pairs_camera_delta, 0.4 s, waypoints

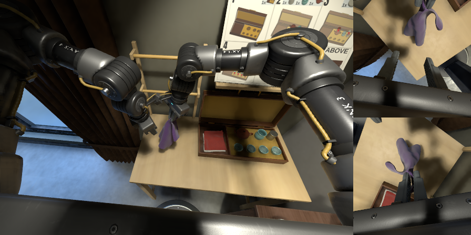R -22 1 608, -22 60 77, -59 -71 39, 8. L -109 41 562, 12 42 90, 53 74 -41, 50. Base. Head 5 52. Camera 758, 0 -62 -78

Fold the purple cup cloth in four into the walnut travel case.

R: position x=-2 y=-15 z=+9 rotation rx=+1.0 ry=-4.5 rz=-9.8 grip=-1 | L: position x=-36 y=+5 z=+12 rotation rx=+0.8 ry=+6.7 rz=+8.6 | base forward=+0 left=+0 turn_left=+0.0 | head pan=-0.1 tilt=-0.1
